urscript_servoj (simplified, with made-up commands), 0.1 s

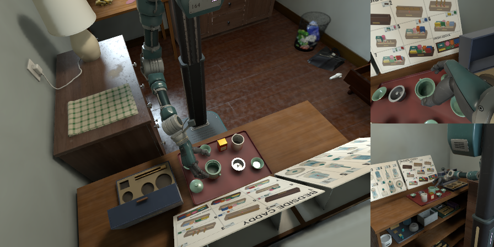R joints -2 14 -2 82 41 -27 27, 547 -174 91, 35 63 -69, 87 -49 0, 82, tips 15 -2 124, 24 96 125, 6 96 126, -10 40 66, -21 39 60. Torso joints 900. Base. Camera 884 -289 902, -58 10 -81, 33 94 -11
servoj([-0.0340, 0.2425, -0.0302, 1.4349, 0.7198, -0.4721, 0.4684])
rq_move(36)
set_thumb([0.015, -0.002, 0.124])
set_index([0.024, 0.096, 0.125])
set_middle([0.006, 0.096, 0.126])
set_ring([-0.010, 0.040, 0.066])
set_little([-0.021, 0.039, 0.060])
set_torso([0.900])
set_base([0.000, 0.000, 0.0000])

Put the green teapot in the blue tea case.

servoj([-0.0348, 0.2376, -0.0275, 1.4316, 0.7174, -0.4662, 0.4704])
rq_move(35)
set_index([0.024, 0.097, 0.126])
set_middle([0.006, 0.096, 0.125])
set_base([0.000, 0.000, -0.0004])
